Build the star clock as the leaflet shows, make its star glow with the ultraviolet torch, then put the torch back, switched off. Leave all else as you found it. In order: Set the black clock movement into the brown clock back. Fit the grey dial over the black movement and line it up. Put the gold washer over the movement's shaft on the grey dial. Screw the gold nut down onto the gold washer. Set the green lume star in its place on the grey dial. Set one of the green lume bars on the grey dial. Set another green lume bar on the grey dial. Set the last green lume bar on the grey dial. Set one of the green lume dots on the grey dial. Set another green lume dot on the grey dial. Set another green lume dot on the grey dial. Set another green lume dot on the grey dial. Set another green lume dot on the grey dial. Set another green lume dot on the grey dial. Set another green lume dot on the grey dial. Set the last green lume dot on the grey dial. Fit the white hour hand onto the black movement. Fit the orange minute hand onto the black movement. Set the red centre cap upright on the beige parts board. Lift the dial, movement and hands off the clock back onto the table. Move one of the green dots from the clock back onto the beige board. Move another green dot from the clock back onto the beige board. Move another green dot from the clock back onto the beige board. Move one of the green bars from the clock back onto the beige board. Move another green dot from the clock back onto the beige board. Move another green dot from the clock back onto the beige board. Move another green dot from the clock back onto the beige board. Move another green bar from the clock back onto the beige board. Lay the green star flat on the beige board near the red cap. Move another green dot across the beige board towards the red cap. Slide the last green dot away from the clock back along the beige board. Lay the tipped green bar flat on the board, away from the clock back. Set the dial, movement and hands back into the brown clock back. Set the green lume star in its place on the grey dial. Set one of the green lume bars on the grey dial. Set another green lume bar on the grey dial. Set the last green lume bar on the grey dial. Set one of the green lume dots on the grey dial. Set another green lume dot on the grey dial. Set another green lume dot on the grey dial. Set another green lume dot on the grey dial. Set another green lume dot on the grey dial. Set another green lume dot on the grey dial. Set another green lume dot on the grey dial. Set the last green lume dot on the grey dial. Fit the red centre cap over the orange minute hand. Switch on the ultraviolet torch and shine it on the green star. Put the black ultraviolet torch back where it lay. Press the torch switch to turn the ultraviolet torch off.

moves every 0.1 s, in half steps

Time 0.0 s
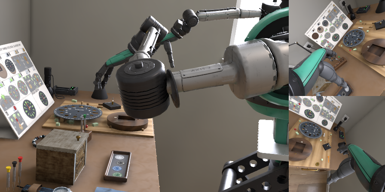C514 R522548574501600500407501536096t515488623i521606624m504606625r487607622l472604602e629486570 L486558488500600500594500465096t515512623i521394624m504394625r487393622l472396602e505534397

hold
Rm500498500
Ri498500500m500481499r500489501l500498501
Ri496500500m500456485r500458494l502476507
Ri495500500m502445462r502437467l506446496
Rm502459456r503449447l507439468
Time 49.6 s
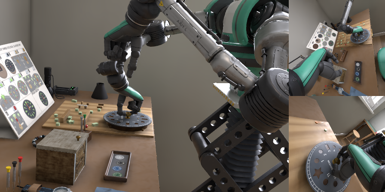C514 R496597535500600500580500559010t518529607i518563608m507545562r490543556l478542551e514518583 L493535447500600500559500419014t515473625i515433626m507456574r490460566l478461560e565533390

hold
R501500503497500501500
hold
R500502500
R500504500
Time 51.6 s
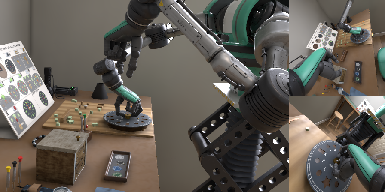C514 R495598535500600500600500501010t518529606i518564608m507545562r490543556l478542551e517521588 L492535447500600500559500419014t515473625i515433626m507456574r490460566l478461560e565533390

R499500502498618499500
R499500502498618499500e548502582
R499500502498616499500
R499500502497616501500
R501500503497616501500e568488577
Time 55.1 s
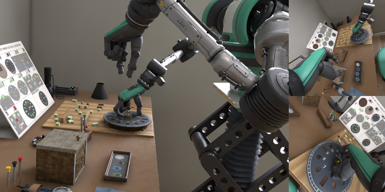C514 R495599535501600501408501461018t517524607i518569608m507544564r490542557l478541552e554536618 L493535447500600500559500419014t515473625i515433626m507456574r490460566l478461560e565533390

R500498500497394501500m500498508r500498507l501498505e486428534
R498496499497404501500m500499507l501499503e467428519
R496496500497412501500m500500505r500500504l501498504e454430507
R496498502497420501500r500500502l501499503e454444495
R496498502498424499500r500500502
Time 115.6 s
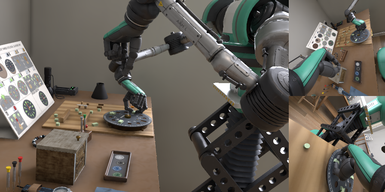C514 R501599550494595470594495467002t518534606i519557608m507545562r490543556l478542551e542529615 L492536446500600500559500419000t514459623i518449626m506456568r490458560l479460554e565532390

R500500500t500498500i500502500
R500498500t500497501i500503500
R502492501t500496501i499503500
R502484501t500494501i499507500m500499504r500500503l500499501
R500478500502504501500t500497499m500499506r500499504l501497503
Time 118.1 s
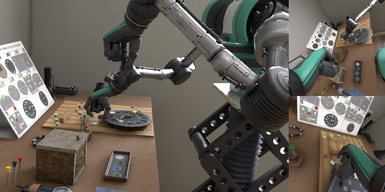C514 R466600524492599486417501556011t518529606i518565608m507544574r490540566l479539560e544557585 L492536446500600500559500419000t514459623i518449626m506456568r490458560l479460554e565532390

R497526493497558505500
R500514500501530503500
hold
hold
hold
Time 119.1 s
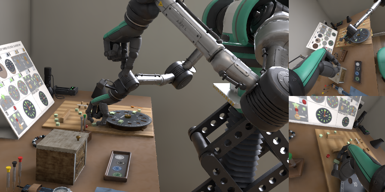C514 R466604522488598488426499567011t518529606i518565608m507544574r490540566l479539560e544559578 L492536446500600500559500419000t514459623i518449626m506456568r490458560l479460554e565532390

R500506500
hold
hold
hold
R500500500t500505500i501495500
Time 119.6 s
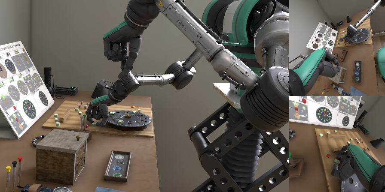C514 R466605522488598488426500567011t518529606i518565608m507544574r490540566l479539560e545560577 L492536446500600500559500419000t514459623i518449626m506456568r490458560l479460554e565532390

hold
Ri500495500
R500500500i500495500
Ri500495500
Rt500501500i501495500
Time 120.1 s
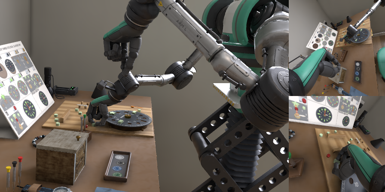C514 R466605522488598488426500567002t518534606i518558608m507544574r490540566l479539560e545560577 L492536446500600500559500419000t514459623i518449626m506456568r490458560l479460554e565532390

R502496501t500499499i501498499
R502492501t500504498i501496497m500500498r500501498l500500498
R500494500t501508496i501493495m500500497r500500497l501500497
Rt501509496m500500497r500500497
Rt501510495i502491496m500500497r500500497l501501497
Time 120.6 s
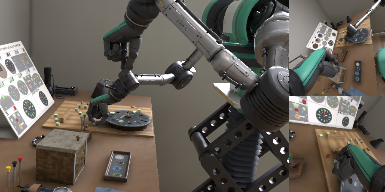C514 R466604522488598488426500567002t518534607i519556608m507544571r490540563l479539557e545560578 L492536446500600500559500419000t514459623i518449626m506456568r490458560l479460554e565532390

Rm500500497r500500497
R502494501500496500500m500500497r500500497l500500498
R514474504500480500500i500491495m500500497r500500497l500500498
R531454507500458500500
R555450513500428500500i500491494m500500497r500501497l500501498e529472605
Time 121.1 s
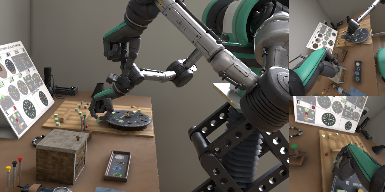C514 R470598523491599485414499550001t518534606i518556609m507544567r490540559l479540553e546559584 L492536446500600500559500419000t514459623i518449626m506456568r490458560l479460554e565532390

R575456516500404500500e537452634
R588466517500392500500t501510495m500500497l500501498e543432639
R594476516500388500500m500501498r499501498e542416627
R595486514498388499500 Lt501496500
R595494514498390499500
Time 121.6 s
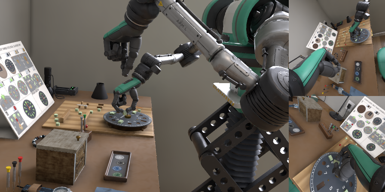C514 R494591527507599485409500458001t518534607i518556608m507545563r490541556l478541551e556541616 L492536446500600500559500419000t514459623i518449626m506456568r490458560l479460554e565532390

R590506514498394499500m500500499r500502499l500501499
R581518513498398499500e500438535
R558528510498414499500e487466513
R532532506497436498500
R513524501497462498500
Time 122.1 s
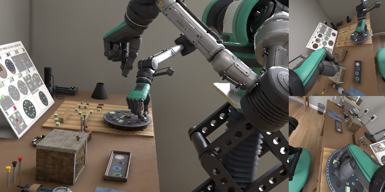C514 R510597530516599493462500407001t518534607i518556608m507545562r490543556l478542550e556529623 L492536446500600500559500419000t514459623i518448626m506456568r490458560l479460554e565532390

hold
Lt500498499
R502500501
hold
Lt501497499
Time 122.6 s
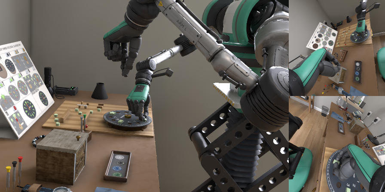C514 R511597530516598493465499406002t518534607i518556608m507545562r490543556l478542550e555529623 L492536446500600500559500419000t514459623i518448626m506456568r490458560l479460554e565532390

hold
R500500500
R500500500500500496500
R498500499499498478500
R497498498494496464500
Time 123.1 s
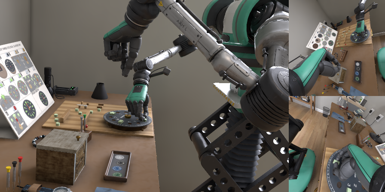C514 R511598530526596493466502406002t518534607i518556608m507545562r490543556l478542550e554530622 L492536446500600500559500419000t514459623i518448626m506456568r490458560l479460554e565532390

R497498498495498471500
hold
hold
R503502499
R501504498
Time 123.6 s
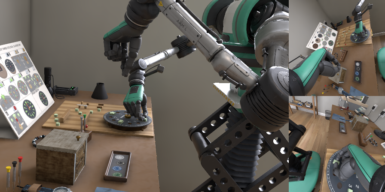C514 R511598529534593491466504406002t518534607i518556608m507545562r490543556l478542550e551532620 L492536446500600500559500419000t514459623i518448626m506456568r490458560l479460554e565532390

R500506500
R500506500
R500506500
hold
hold
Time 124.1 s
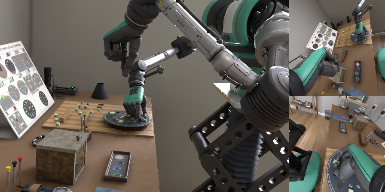C514 R511598529534593491466504406002t518534607i518556608m507545562r490543556l478542550e551532619 L492536446500600500559500419000t514459623i518448626m506456568r490458560l479460554e565532390

hold
Rt500508496i501493497
R500500500t500503499i500498499
Rt500499500i500501500
Rt500498500
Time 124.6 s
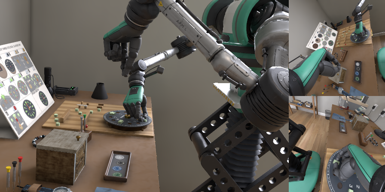C514 R511598529534593491466504406002t518533607i518556608m507545562r490543556l478542550e551532619 L492536446500600500559500419000t514459623i518448626m506456568r490458560l479460554e565532390

R502498501t500497500i500503500
R502492501t500495501i499507500m500499503r500498502l500499502
R500486500t500494501i499509500m500499506r500499504l500499503
R500478504t499497500m499500507r500498507l501498506
R499468528502500504500t499499499m499500506l501499503
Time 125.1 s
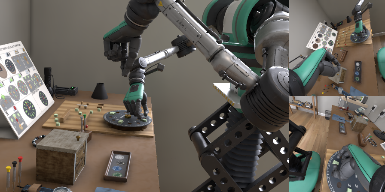C514 R511595530534594491466504406013t518527607i517566608m506544569r490541561l478540555e551531620 L492536446500600500559500419000t514459623i518448626m506456568r490458560l479460554e565532390

R496464559504500509500m500500506r500500504
R494476590504500517500r500500502l500500502
R493496611504500521500m500500503r500500502
R494512621506502525500r500500502
R494522621506502525500r500500502l500500502
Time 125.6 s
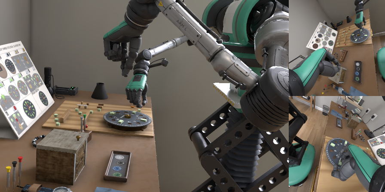C514 R509593556517598495465501406012t517527606i517566608m506544574r490541565l478540557e564517631 L492536446500600500559500419000t514459623i518448626m506456568r490458560l479460554e565532390

R494532616507502523500r500499501
R494538609507502523500r500499501
R494538581506500520500l501499501
R496534552505500515500
R500522523
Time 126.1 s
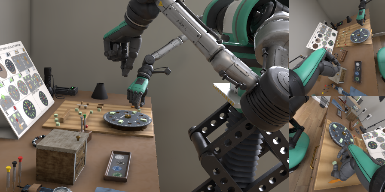C514 R506602578500600500464500407012t517527606i517566608m506544574r490540566l479539559e572507634 L492536446500600500559500419000t514459623i518448626m506456568r490458560l479460554e565532390

hold
R500500500
hold
R500502500t500503500i500497500
R499508497t500505500i500494500
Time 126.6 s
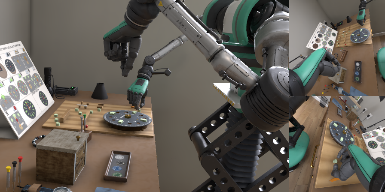C514 R507602578500600500464500407011t517529607i517565608m506544574r490540566l479539559e573507634 L492536446500600500559500419000t514459623i518448626m506456568r490458560l479460554e565532390

R501514494
R500512496i501494500 Lt500498499
R501508498i501494500
R500504500t500501500i501494500
Rt500498500i500499499
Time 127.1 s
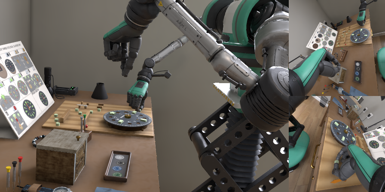C514 R507605577500600500464500407003t517532607i519557609m506544574r490540566l479539559e572509634 L492536446500600500559500419000t514459623i518448626m506456568r490458560l479460554e565532390

Rt501502498i501497497m500500499r500500499l500500499
R500500500t501506496i501494495m500500497r500500497l500500497 Lt501497499
R500496500t501509496i501492496
R498488496i501492496m500500497r500500497l501500497
R490472482m500500497r500500497l501501498
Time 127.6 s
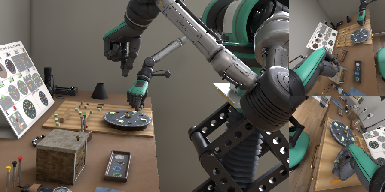C514 R506603576500600500464500407002t518534606i518558608m506544571r490540563l479539556e572509634 L492536446500600500559500419000t514459623i518448626m506456568r490458560l479460554e565532390

R482458465500498500500t500503498i501494497m500500497r500500497l501501498
R469458441t500502499i501495498m500500497r500500497l500500498
R458466423500496500500m500500497r500500497l500500498
R454478415500496500500m500500497l500500498e450552478
R456490419500496500500m500500497r500501498l500501498e444552473
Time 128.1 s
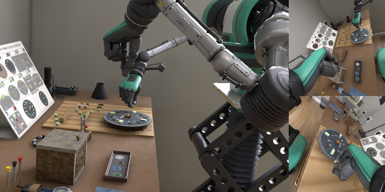C514 R497595559500600500467500406002t518534606i518558609m506544566r490540559l479540553e565516631 L492536446500600500559500419000t514459623i518448626m506456568r490458560l479460554e565532390

R466506437
R479516461t500503498i501494497m500501498l500501499
R492514483t500504498i501493496r499501499l500501499
hold
hold
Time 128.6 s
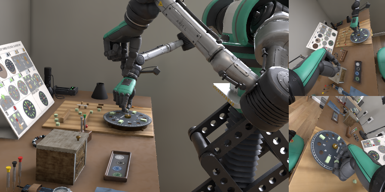C514 R493598552500600500467500406003t518534606i518558608m506545563r490541557l478541551e558523627 L492536446500600500559500419000t514459623i518448626m506456568r490458560l479460554e565532390

Rm500500499r500501499
R500500500500498500500
R498502499
R496504500501500498500
Rr500501499
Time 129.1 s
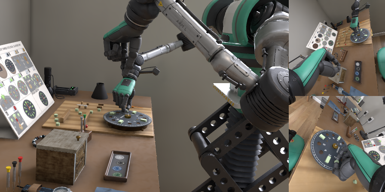C514 R493598552501600500468501405003t518534606i518558608m506545563r490542556l478541551e558524627 L492536446500600500559500419000t514459623i518448626m506456568r490458560l479460554e565532390

R499502502
R500504500
R500506500
R500506500
R500504500
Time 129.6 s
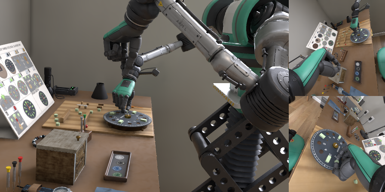C514 R492599552501600500468501405003t518534606i518558608m506545563r490543556l478541551e557524626 L492536446500600500559500419000t514459623i518448626m506456568r490458560l479460554e565532390

hold
Rt500505497i502492495
Rt500506497i502491495
Rt500507496i502490494
Rt500506497i501492496
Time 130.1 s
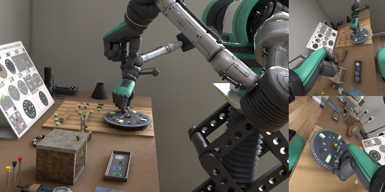C514 R492599552501600500468500405003t518534606i518558608m506545563r490543556l478541551e557525626 L492536446500600500559500419000t514459623i518448626m506456568r490458560l479460554e565532390

Rt500502499i500497499
Rt500499500i500501500
Rt500498500i500502500
R500500500t500498500i500502500
R500496500t500497500i500503500
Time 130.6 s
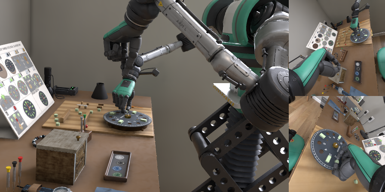C514 R492599552501600500468501405005t518532606i518559608m506545563r490543556l478541551e557525626 L492536446500600500559500419000t514459623i518448626m506456568r490458560l479460554e565532390

R500492500t500494501i499508500m500500502r500499501l500499501
R500486500t499495500m500499506r500497503l501498503
R496480502500502500500t499498500i499504500m500498507r500498506l500498505
R478472512500516500500t500501500m500499507
R454470525498534499500m500500506r500500503l500500502
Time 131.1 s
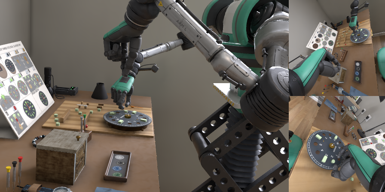C514 R489595553501600500461501408012t517527607i517566608m506543571r490540562l478539556e558523627 L492536446500600500559500419000t514459623i518448626m506456568r490458560l479460554e565532390

R428486540500558500500t500501500r500500502l501500502
R410506550500576500500r500500502
R406524553499584502500r500500502 Li500503499
R411534549501584503500m500500501r500500502l500500502
R434536534501568503500r500500502
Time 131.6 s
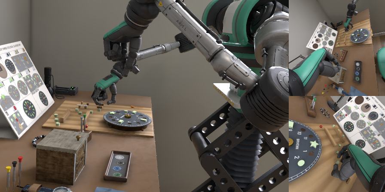C514 R467599566501600499412500453012t517528606i517566608m506543574r490540564l479539558e555526625 L492536446500600500559500419000t514459623i518448626m506456568r490458560l479460554e565532390

R459532521501548503500r500500502l500500502 Lt501498499
R482520510502526501500
R495508504502510501500
hold
hold
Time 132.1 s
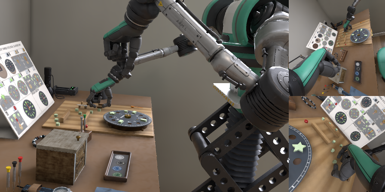C514 R464602568500600500405500468012t517528606i517566608m506543574r490540566l479539560e554531622 L492536446500600500559500419000t514460623i518448626m506456568r490458560l479460554e565532390

R502510497t500503500i500497500
R503516495t500505500i500495500
R502516497
R499508497i501495500
Ri501495500
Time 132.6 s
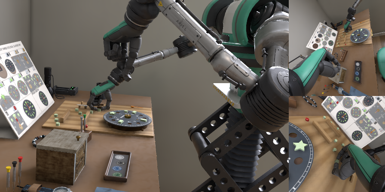C514 R464605567500600500405500467004t517533607i518561608m506543574r490540566l479539560e553532621 L492536446500600500559500419000t514460623i518448626m506456568r490458560l479460554e565532390

Rt500501500i501495500
R502500501t500499500i500499500
Rt500502498i500497498m500500499r500500499l500500499
R500496500t501506497i501494496m500500497r500500497l500500497
R501490498500502500500t501508496i501492495l501500497
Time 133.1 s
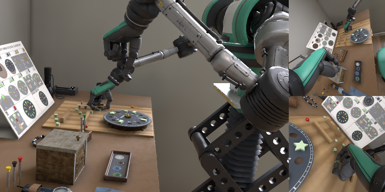C514 R464605567500600500405500468002t518533606i518558608m506543572r490540564l478539558e554532621 L492536446500600500559500419000t514460623i518448626m506456568r490458560l479460554e565532390

R515472488500508500500m500500497r500500497
R532460475500518500500t501509496i502491495m500500497r500500497l501501498
R552458457501530498500m500500497l501501498
R565466444501540498500m500500497r500500497l500500498
R572482436500544500500m500500497r500500497l500500498e504526486
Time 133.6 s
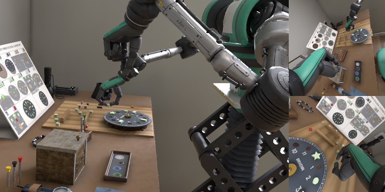C514 R476596557500600500400500491002t518534606i519558608m506543568r490540560l479540554e557532622 L492536446500600500559500419000t514460623i518448626m506456568r490458560l479460554e565532390

R570494440500544500500
R554506454500536500500i501490495m500500497r500501497l500501498
R534516472501526498500
R516514486501514498500 Lt501497499
Rt500507497i501492496m500501498r499501499l500501499
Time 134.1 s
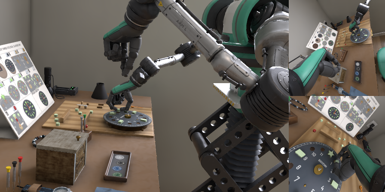C514 R485598549499600500401499515002t518534606i518558608m506543564r490541557l479541552e557540617 L492536446500600500559500419000t514459623i518448626m506456568r490458560l479460554e565532390

R501502498t500504498i501494497l500501499
Ri501495498m500501499r499502499
Rt500503498
Rr500501500
R500500500501500498500i501495497
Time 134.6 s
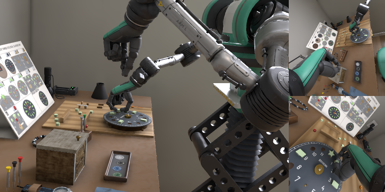C514 R485598549500600500401500515002t518534606i518558608m506545563r490543556l478542551e557541617 L492536446500600500559500419000t514459623i518448626m506456568r490458560l479460554e565532390

R496502500500500496500
R496502500500500496500t500504498
R496502500i501494497
hold
R500502500
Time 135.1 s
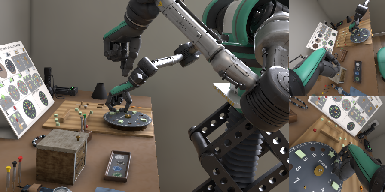C514 R485598549502600501401502515002t518534606i518558608m506545563r490543556l478542551e556541616 L492536446500600500559500419000t514459623i518448626m506456568r490458560l479460554e565532390

R500502500
R502504501
R501506498
R500506500
R500504500
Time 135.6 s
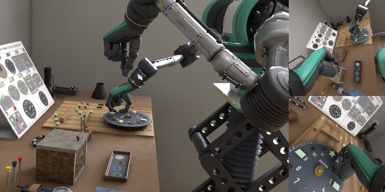C514 R485599549502600501401502515002t518534606i518558608m506545563r490543556l478542551e556541615 L492536446500600500559500419000t514459623i518448626m506456568r490458560l479460554e565532390

Rt500505497i501493496
Rt500507497i502492496
Ri502491495
Rt500508496
Rt500504498i500495498
